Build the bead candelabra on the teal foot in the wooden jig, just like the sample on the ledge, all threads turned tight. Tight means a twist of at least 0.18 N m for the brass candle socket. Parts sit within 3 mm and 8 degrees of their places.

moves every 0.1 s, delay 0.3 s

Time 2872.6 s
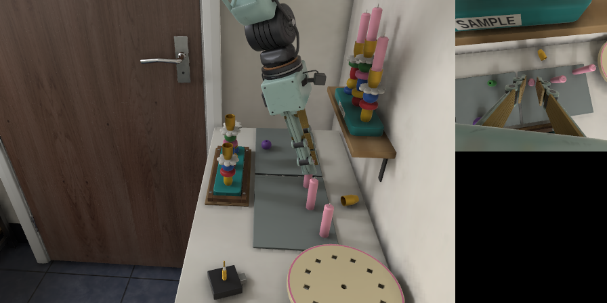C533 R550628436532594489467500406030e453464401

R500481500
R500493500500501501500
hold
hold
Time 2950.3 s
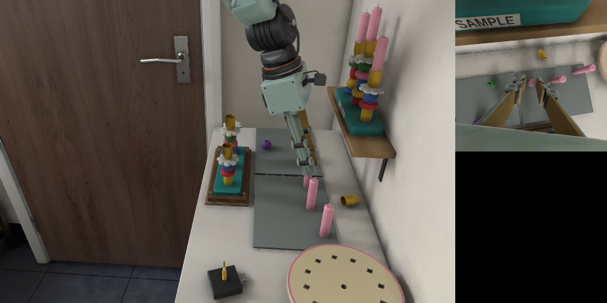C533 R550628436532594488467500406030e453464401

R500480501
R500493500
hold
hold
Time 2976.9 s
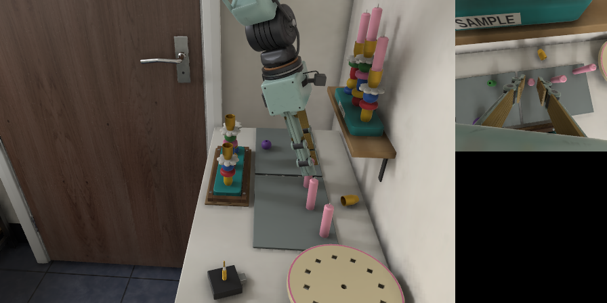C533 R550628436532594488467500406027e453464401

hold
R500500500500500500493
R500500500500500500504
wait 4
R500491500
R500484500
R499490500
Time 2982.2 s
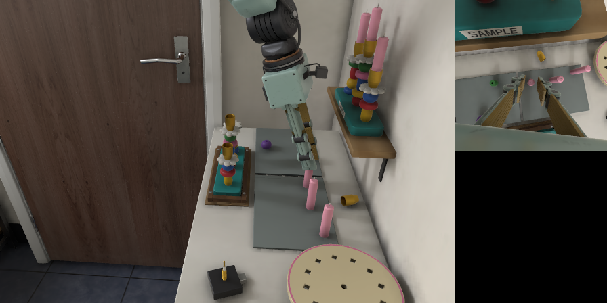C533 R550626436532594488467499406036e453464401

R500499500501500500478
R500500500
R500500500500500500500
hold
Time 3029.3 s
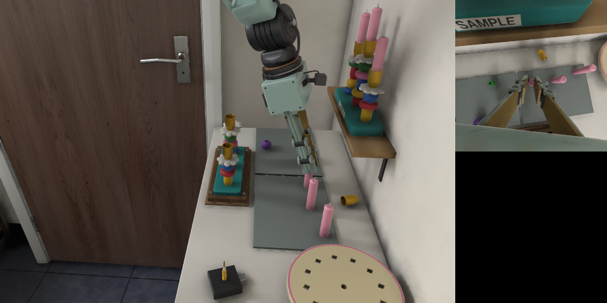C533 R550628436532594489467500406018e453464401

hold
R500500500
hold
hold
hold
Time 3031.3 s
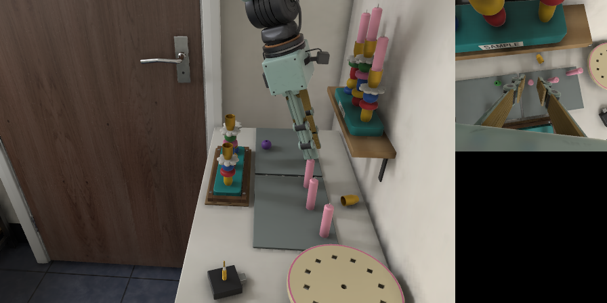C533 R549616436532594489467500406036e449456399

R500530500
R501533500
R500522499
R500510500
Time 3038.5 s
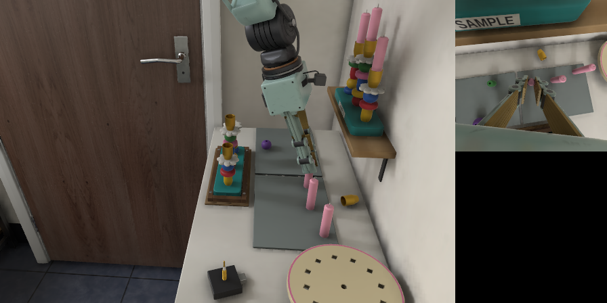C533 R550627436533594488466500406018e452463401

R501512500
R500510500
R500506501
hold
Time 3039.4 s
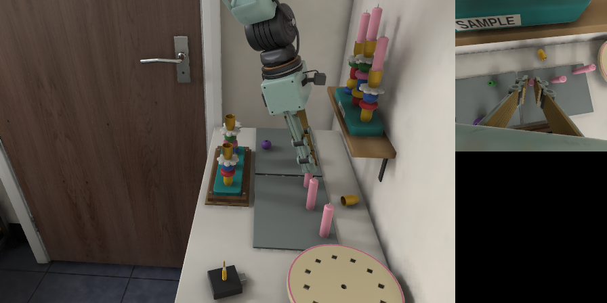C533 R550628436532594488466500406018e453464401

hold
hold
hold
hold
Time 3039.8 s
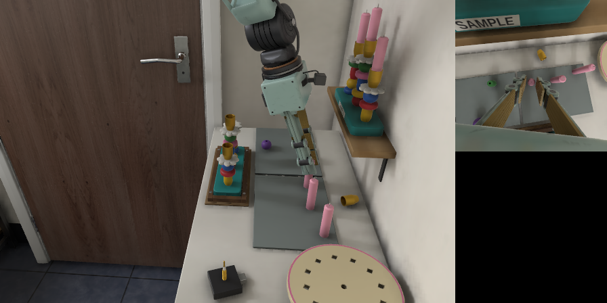C533 R550628436532594488466500406030e453464401

hold
hold
R500483500
R500468500500500500506
R499467500
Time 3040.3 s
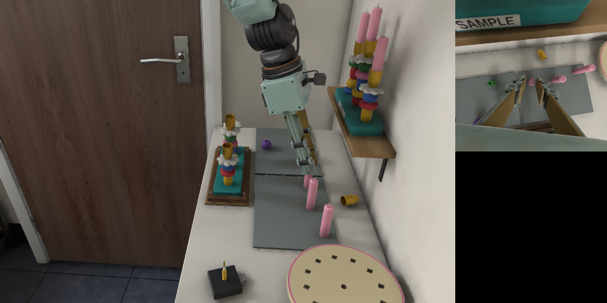C533 R550628436532594488466500406030e453464401

R500481500
R500493500
hold
hold
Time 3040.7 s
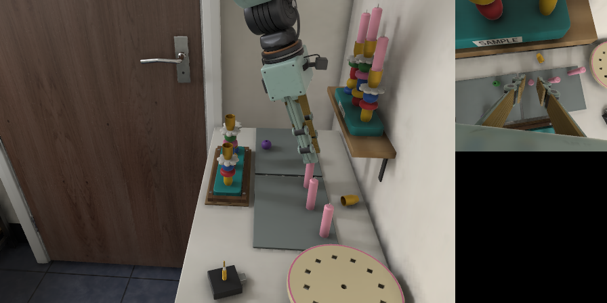C533 R549617436533594489467500406036e449457399

hold
hold
hold
R500515499
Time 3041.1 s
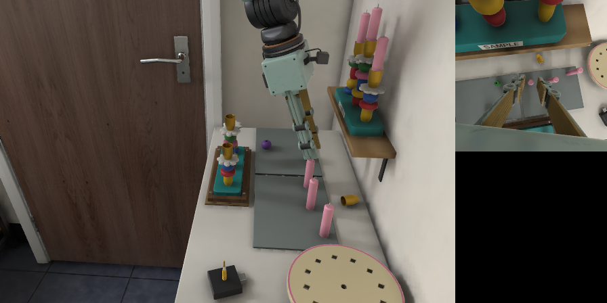C533 R549616436532594488466500406036e449457399

R501530499
R501533500
R500522500
R500509500
hold
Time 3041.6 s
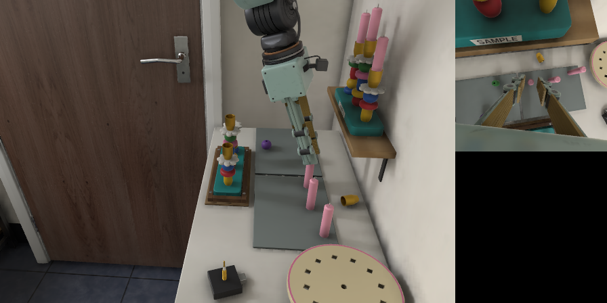C533 R550624436532594488466500406036e452462401

hold
R500500500500500500478
R500501500
hold
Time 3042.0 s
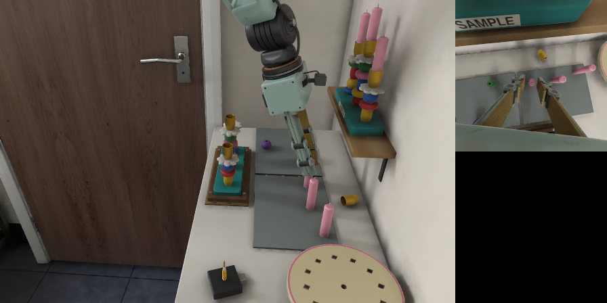C533 R550628436532594488466500406036e453464401

hold
hold
hold
R500500500500500500493
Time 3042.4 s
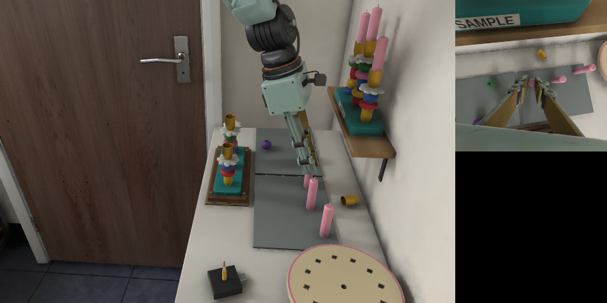C533 R550628436532594488466500406018e453464401

R500500500500500500504
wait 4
R500490500
R500484500
R499490500
R500505500
R501511500
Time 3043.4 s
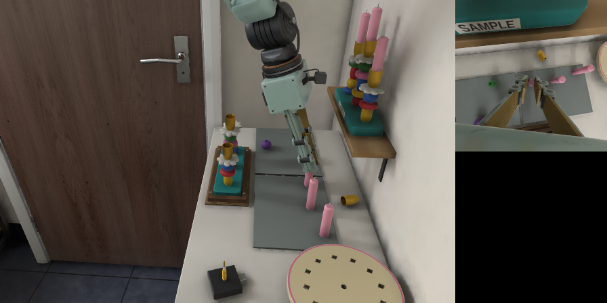C533 R550624436533594488467500406018e452462401

R500510501
R500506501
R500503500
hold
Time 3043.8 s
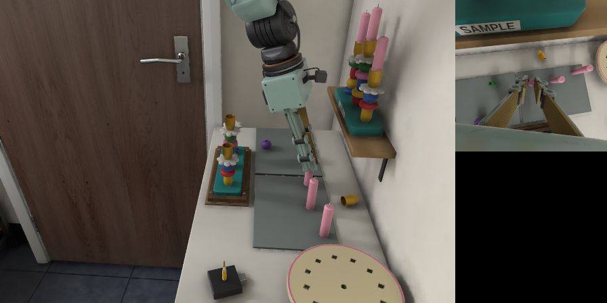C533 R550627436532594488466500406018e453464401

hold
R500500500500500500511
hold
hold
hold
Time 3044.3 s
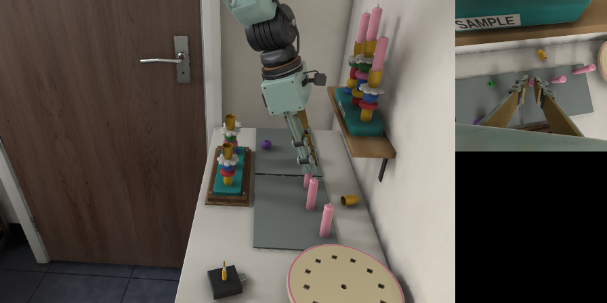C533 R550628436532594488466500406018e453464401

hold
hold
R500483500
R500467500500500500506
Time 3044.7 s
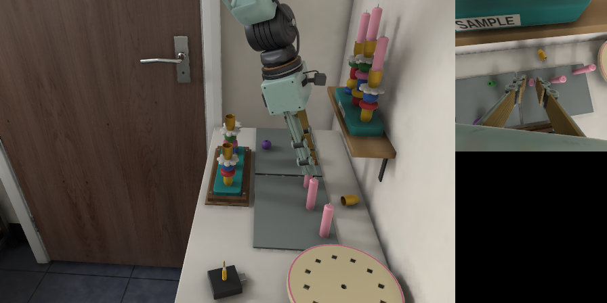C533 R550628436532594488466500406030e453464401

R499466500
R500480500500500501500
R500494500
R500497500
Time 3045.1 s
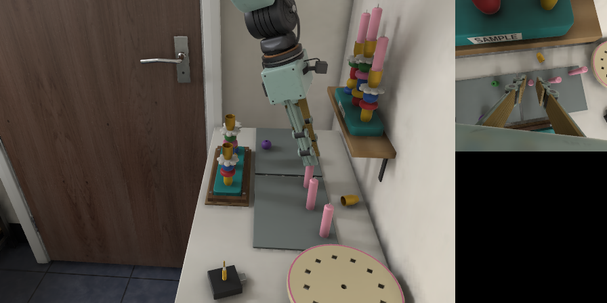C533 R550617436533594489467500406036e449457399

hold
hold
hold
hold
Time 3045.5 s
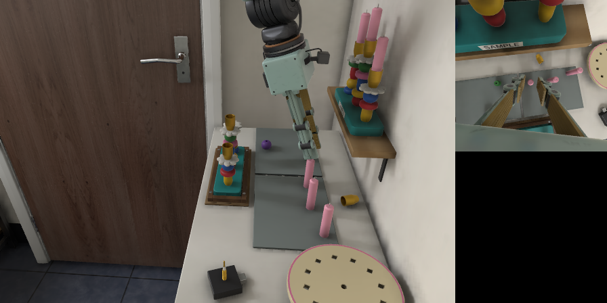C533 R549616436532594488466500406036e449457399

R500516500
R500530500
R501533500
R500522499
R500510500
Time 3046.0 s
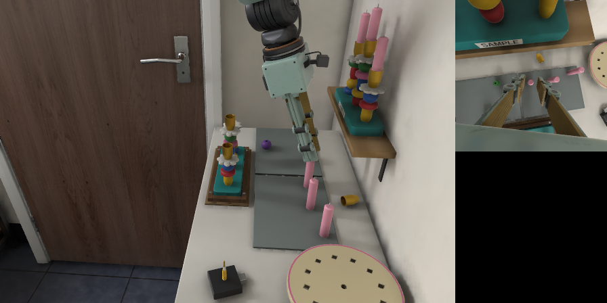C533 R550622436532594488467500406036e451460400

hold
hold
R499499500501500500478
hold
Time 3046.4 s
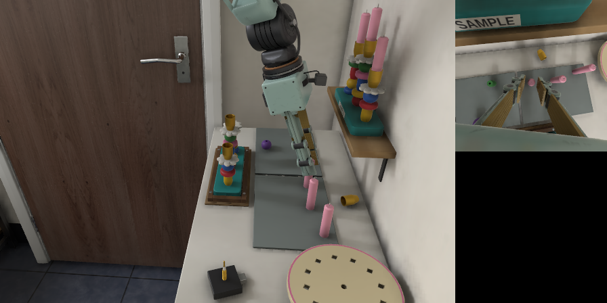C533 R550628436532594488466500406036e453464401

R500500499500500500500
hold
hold
hold
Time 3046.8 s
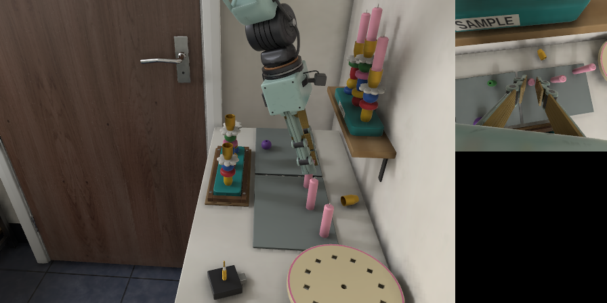C533 R550628436532594489467500406019e453464401

R500501500500500500493
R500501500500500500504
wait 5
R500493500
R500487500
R499491500
R500502500
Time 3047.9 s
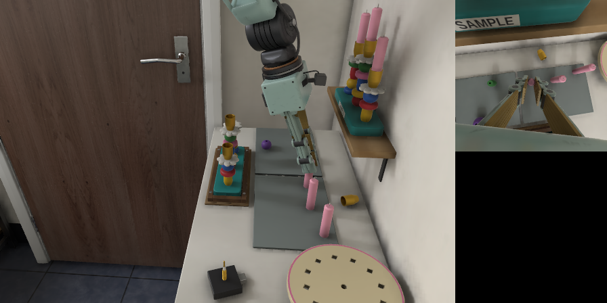C533 R550627436532594489467500406018e452463401

R501509501
R500508501
R500506500
hold
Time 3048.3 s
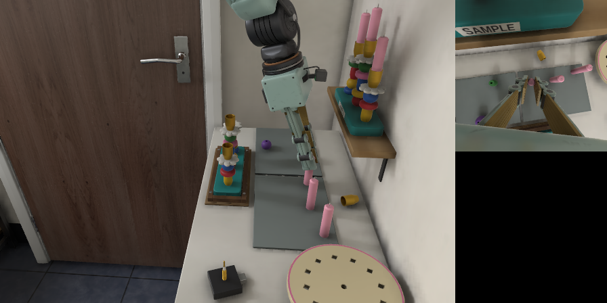C533 R549627436532594489466500406018e452463401

hold
hold
R500500500500500500511
hold
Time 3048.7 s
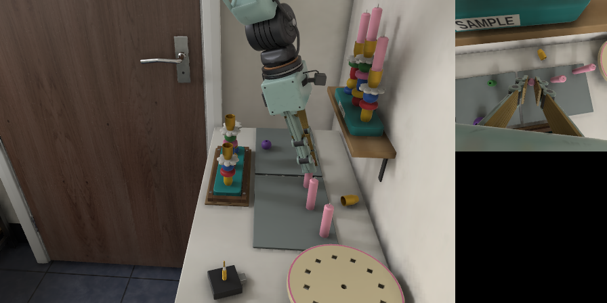C533 R549628436532594489467500406018e453464401

hold
hold
hold
hold
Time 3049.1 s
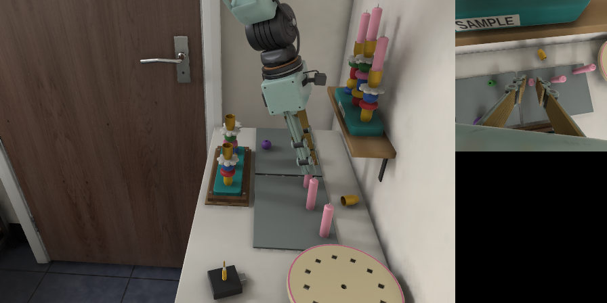C533 R549628436532594489467500406030e453464401

hold
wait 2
R500483500
R500468500500500500506
R499467500
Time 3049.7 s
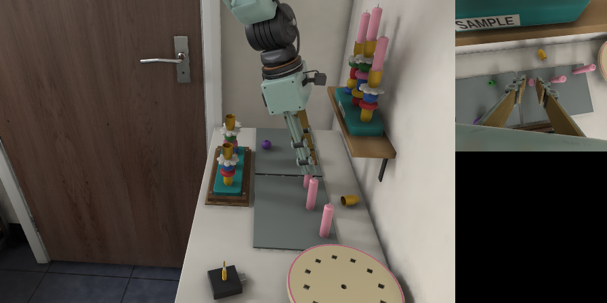C533 R549628436532594489467500406030e453464401

R500481500
R501493500
hold
hold
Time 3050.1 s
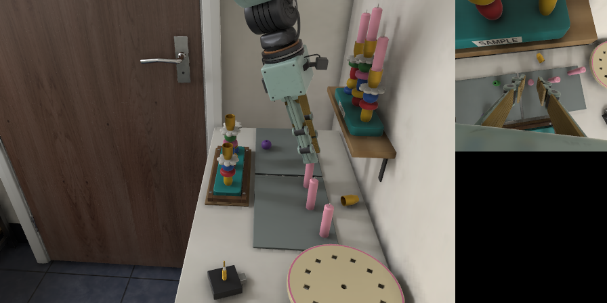C533 R549617436532594489467501406036e449457399

hold
hold
hold
R500516500
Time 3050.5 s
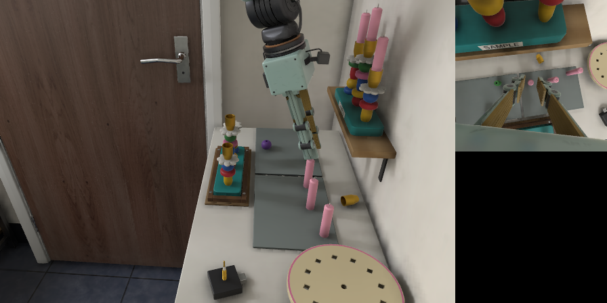C533 R550616436532594489467500406036e449456399

R500530500
R501533500
R500522500
R499510500
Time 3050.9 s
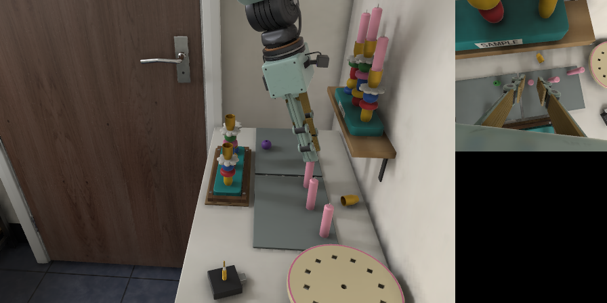C533 R550622436532594489467500406036e451460400

hold
hold
R500499500500500500478
hold
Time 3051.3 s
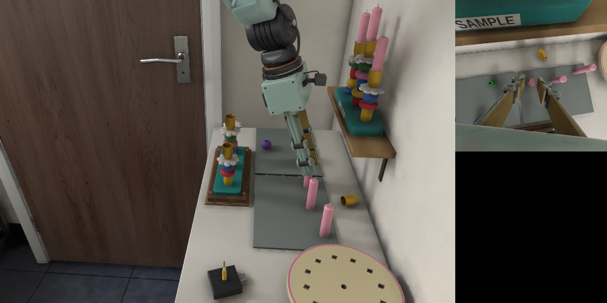C533 R549628436532594489467500406036e453464401

hold
hold
hold
hold
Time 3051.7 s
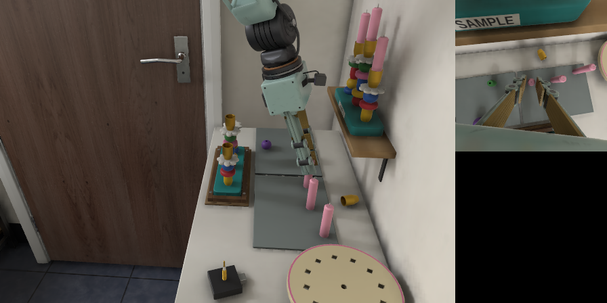C533 R549628436532594489467500406019e453464401

R500500500500500500493
R500500500500500500504
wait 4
R500491500
R500484500
R499490500
R500504500
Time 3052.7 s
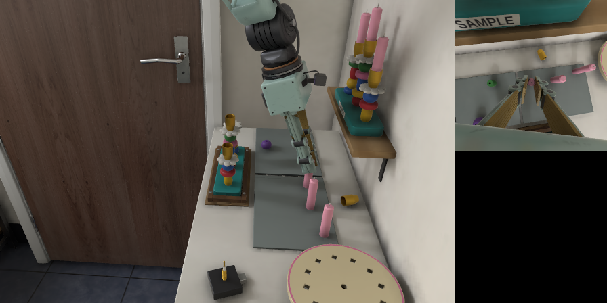C533 R550626436532594489467500406018e452463401

R501512500
R501510500
R500506501
hold
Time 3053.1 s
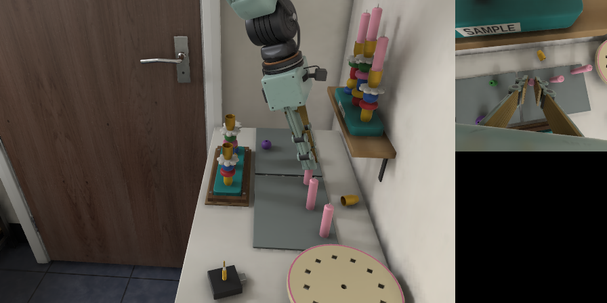C533 R549626436532594489466500406018e452463401

hold
hold
R500501499500500500511
hold
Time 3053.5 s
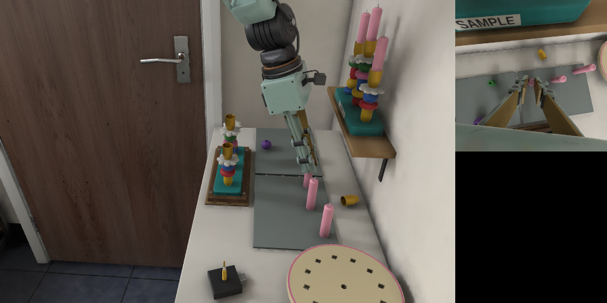C533 R549628436532594489467500406018e453464401

R500500500
hold
hold
hold
hold
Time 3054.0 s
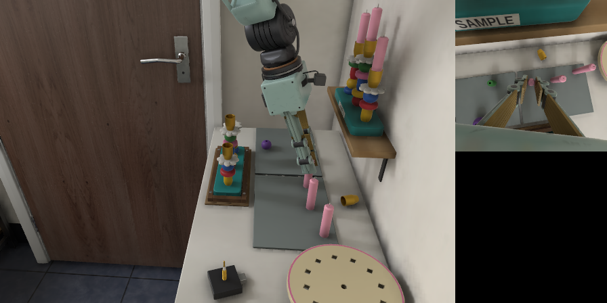C533 R549628436532594489467500406030e453464401

hold
hold
hold
hold
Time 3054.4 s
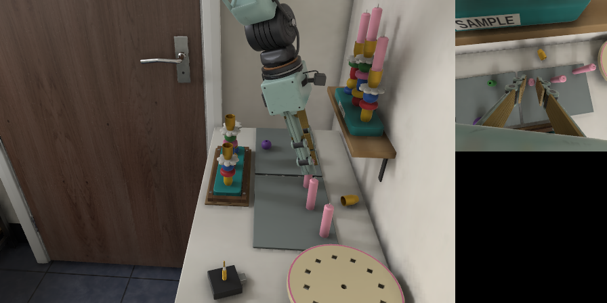C533 R549628436532594489467500406030e453464401

hold
hold
hold
hold
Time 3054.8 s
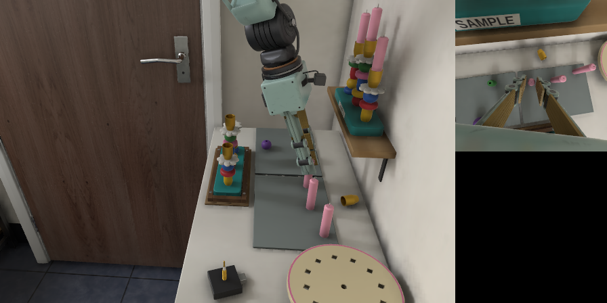C533 R549628436532594489467500406030e453464401

R500483500
R500468500500500500506
R499467500
R501481500
R501493500
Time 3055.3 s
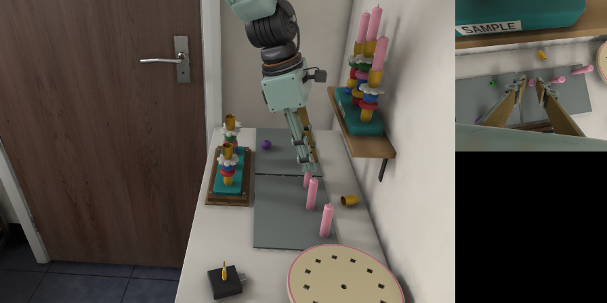C533 R549619436533594489467501406030e451460400

hold
hold
hold
hold
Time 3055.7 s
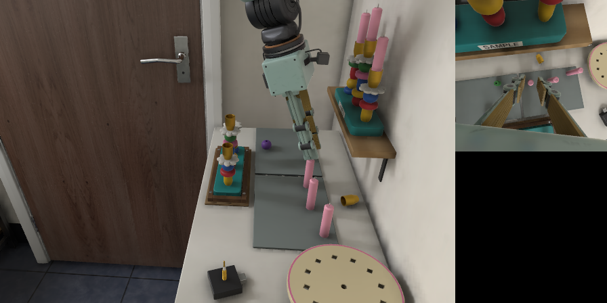C533 R549616436532594489467500406036e449456399

hold
R500515500
R500529500
R501533500
R500523499
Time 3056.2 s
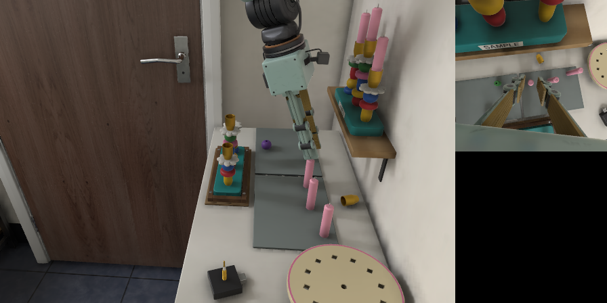C533 R549618436532594489467500406036e450458399

R500510500
R499504500
hold
R500499500500500500478
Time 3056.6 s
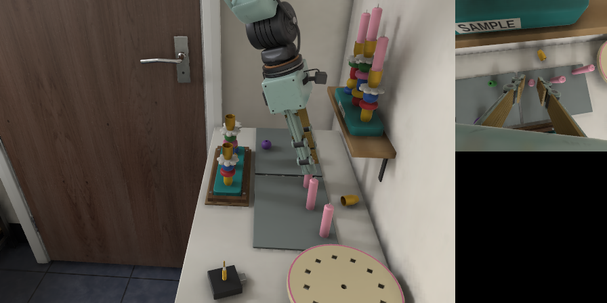C533 R550628436532594489467500406036e453464401

R500500500
hold
hold
hold
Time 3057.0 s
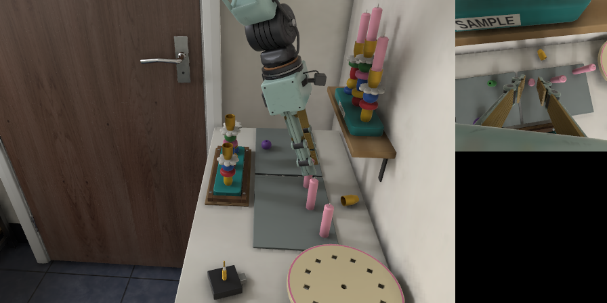C533 R550628436532594489467500406028e453464401

hold
R500500500500500500493
R500500500500500500504
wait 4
R500491500
R500484500
R499490500
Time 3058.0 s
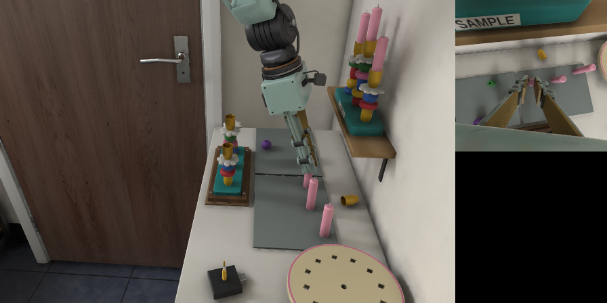C533 R550628436532594489467500406018e453464401

R501504500
R501512500
R500510500
R500506500
